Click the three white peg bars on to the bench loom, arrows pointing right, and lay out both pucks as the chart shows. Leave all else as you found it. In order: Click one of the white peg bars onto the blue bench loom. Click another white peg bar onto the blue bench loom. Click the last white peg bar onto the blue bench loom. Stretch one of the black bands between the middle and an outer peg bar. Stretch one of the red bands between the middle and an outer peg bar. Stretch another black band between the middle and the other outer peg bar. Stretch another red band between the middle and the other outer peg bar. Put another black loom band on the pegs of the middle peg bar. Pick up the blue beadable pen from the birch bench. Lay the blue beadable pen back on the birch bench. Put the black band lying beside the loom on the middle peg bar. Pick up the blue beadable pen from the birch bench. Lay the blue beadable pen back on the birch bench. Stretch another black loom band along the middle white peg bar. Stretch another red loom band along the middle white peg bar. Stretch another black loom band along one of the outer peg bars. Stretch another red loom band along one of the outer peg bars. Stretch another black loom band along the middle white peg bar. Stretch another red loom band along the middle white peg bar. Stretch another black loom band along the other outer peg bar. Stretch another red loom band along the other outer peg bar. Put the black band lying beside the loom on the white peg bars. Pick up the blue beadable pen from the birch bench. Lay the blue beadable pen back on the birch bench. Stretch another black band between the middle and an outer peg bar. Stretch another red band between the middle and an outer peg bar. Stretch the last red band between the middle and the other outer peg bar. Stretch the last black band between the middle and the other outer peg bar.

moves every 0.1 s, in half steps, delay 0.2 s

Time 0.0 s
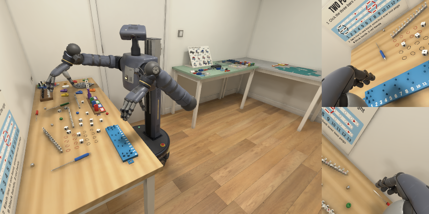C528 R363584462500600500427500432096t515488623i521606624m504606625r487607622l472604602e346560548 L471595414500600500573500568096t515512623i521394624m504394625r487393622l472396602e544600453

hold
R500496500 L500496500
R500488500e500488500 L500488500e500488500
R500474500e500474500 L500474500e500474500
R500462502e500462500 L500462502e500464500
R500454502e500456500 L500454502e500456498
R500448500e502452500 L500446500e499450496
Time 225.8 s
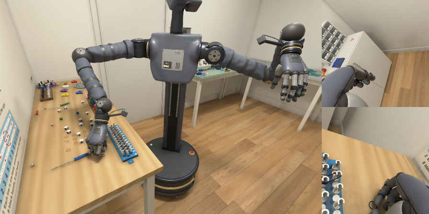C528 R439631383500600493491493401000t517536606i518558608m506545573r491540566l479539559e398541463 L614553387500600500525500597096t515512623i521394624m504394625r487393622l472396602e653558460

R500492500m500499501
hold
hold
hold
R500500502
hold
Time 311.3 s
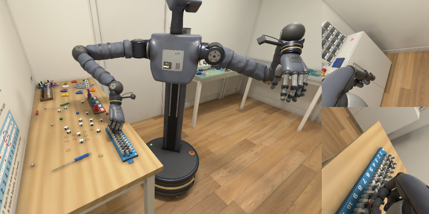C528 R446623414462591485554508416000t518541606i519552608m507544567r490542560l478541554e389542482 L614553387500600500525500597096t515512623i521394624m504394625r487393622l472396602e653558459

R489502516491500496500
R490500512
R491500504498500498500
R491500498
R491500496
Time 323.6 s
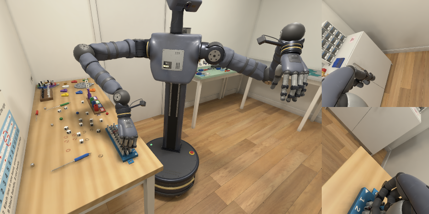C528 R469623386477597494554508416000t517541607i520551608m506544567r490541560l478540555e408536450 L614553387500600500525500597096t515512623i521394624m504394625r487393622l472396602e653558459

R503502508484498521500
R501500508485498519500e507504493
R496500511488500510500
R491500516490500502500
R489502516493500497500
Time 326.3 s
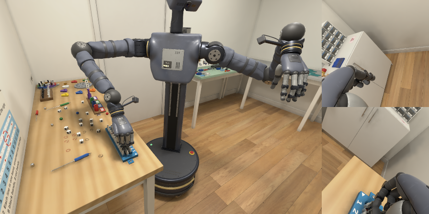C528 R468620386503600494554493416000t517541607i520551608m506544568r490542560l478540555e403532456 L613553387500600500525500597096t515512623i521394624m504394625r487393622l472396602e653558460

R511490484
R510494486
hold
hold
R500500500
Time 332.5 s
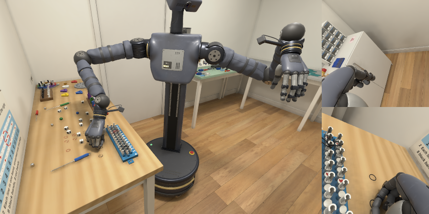C528 R432634396500600493491493401000t518541607i519551609m506544574r490540566l478539559e391548479 L614553387500600500525500597096t515512623i521394624m504394625r487393622l472396602e653558459

Rt501505496i501495496m500500497r500500497l501501498
Rt501505497
Rm500500497r500500497l501500497
Rm500500497r500500497l500500498
Rm500500497l500500498
Rm500500497r500500497l500500498
Rm500500497l500501498
R500498500t500504498m500500497r500501498l500501498
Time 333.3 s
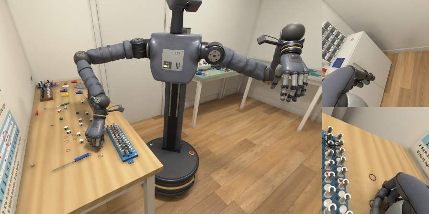C528 R432634396500600493491493401000t518541607i520551608m506544568r490540561l479540555e391548479 L614553387500600500525500597096t515512623i521394624m504394625r487393622l472396602e653558459

R502492500i500495498
R506482499i500496498r500502499
R511472496m500500501
R521462492r500501500e500478490
R530458488l501500501
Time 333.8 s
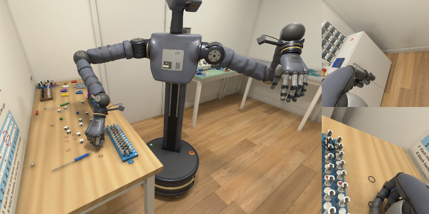C528 R433631396500600493491493401000t517541607i519551608m507544565r490542558l478541553e391546480 L614553387500600500525500597096t515512623i521394624m504394625r487393622l472396602e653558459

R544460484r500500501
R554466482m500500501
R565472478t501503498
R569476475
R557482479e524496453
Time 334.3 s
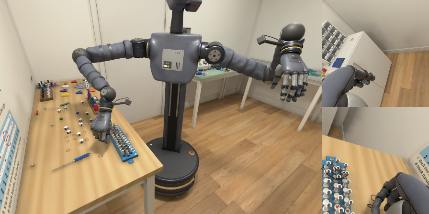C528 R445621391500600493491493401000t517541607i519551608m507544567r490542559l479541554e394544472 L614553387500600500525500597096t515512623i521394624m504394625r487393622l472396602e653558459

R540486485
R521494492
hold
R500500502
hold
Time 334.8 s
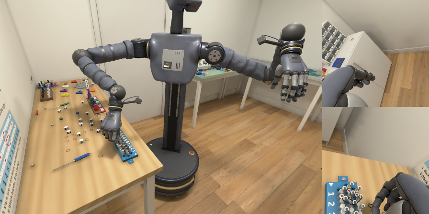C528 R455618388499600493491493401000t517541607i519551608m507544567r490542559l479541554e398543464 L614553387500600500525500597096t515512623i521394624m504394625r487393622l472396602e653558459

R502500500
R506498497502492500500
R511498494504484501500
R519498490507474503500
R526496487509468502500
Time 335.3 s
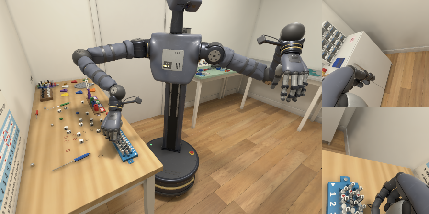C528 R456618388499600495497495400000t517541607i519551608m507544567r490542559l479541554e398542463 L614553387500600500525500597096t515512623i521394624m504394625r487393622l472396602e653558459

R530494484511464502500
R530496486511462502500e519468470
R530496486511462502500
R528496487511464502500
R528498487511464502500
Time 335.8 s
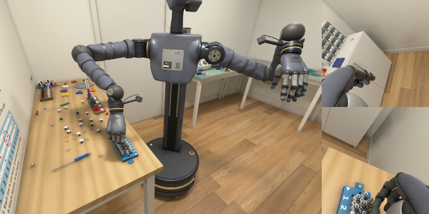C528 R464617384497600503529504404000t517541607i519551608m507544567r490542559l479541554e403536456 L614553387500600500525500597096t515512623i521394624m504394625r487393622l472396602e653558459

R528500487511466502500
R523508490508472501500
R513516496504482501500
R504524501
R500524502500498500500
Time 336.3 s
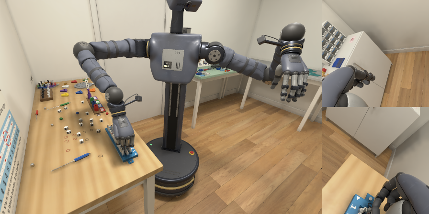C528 R470619382494599510553512416000t517541607i519551608m507544567r490542559l479541554e409533449 L614553387500600500525500597096t515512623i521394624m504394625r487393622l472396602e653558459

R497520505e500506500
R496512509e500500500
R494506511
R496504511
R498502511497498505500
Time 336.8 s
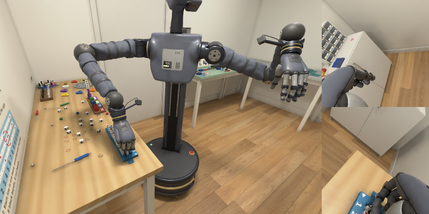C528 R469623383494599510553512416000t517541607i519551608m507544567r490542559l479541554e409535449 L614553387500600500525500597096t515512623i521394624m504394625r487393622l472396602e653558460

R500500510492498512500
R502500510487498517500m500500501
R503500508486498521500r500499501
R503500506484498521500
R503500506482498522500l500500501
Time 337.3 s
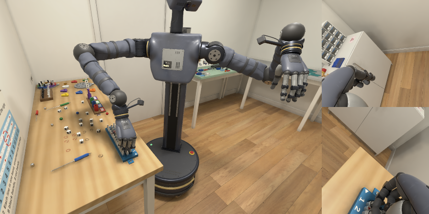C528 R469623385483598502554511416000t517541607i519551608m507544568r490542560l479541554e409535450 L614553387500600500525500597096t515512623i521394624m504394625r487393622l472396602e653558460

R503500506482496524500
R503500506482496524500
R501500508483498519500e509510492
R500500510484498513500e504508497
R494500513487500506500
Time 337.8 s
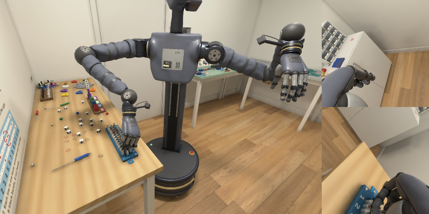C528 R469623386464592485554508416000t517541607i519551608m507544568r490541561l479541555e410538448 L614553387500600500525500597096t515512623i521394624m504394625r487393622l472396602e653558459

R491502516490500500500
R488502514493500497500
R490500510495500497500
R489500504
R489500498
